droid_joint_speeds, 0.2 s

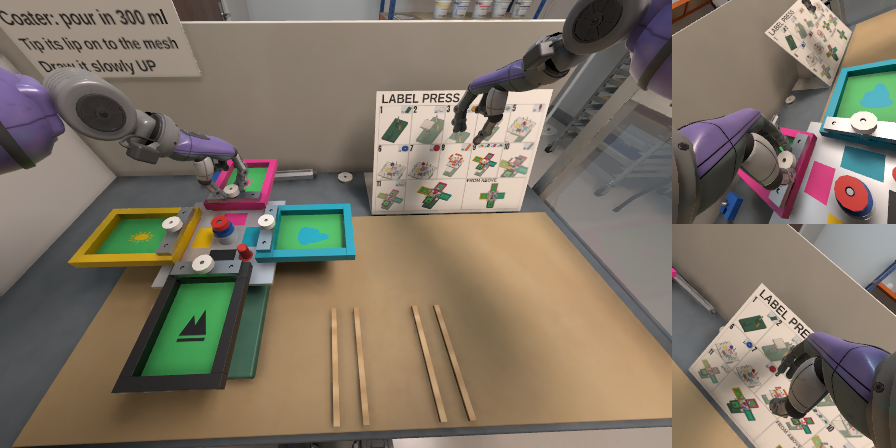R joints 142 59 -109 86 93 -55 14, 618 -304 229, 0 0 -100, 97 25 0, 39, tips 15 20 124, 24 73 125, 6 74 125, -10 40 66. L joints 143 59 -121 105 98 -41 2, 543 201 154, -1 0 -100, -76 65 1, 22, tips 15 -28 124, 24 -65 125, 6 -66 125, -10 -43 56. Torso joints 388. Base. Head -3 50. Camera 177 -3 464, 65 -3 -76, -4 -100 0

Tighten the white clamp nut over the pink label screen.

[0.00, -0.01, 0.00, -0.01, 0.00, 0.00, 0.00, 0.59, 0.000, 0.000, 0.000, 0.000, 0.000, 0.000, 0.000, 0.000, 0.000, 0.000, 0.000, 0.000, -0.56, -0.11, 0.64, -0.71, 1.36, -0.64, -2.52, 0.93, 0.000, -0.014, -0.002, 0.000, 0.000, 0.000, 0.000, 0.000, 0.000, 0.000, 0.000, 0.000, 0.000, 0.000, 0.000, 0.00, 0.00, 0.00]
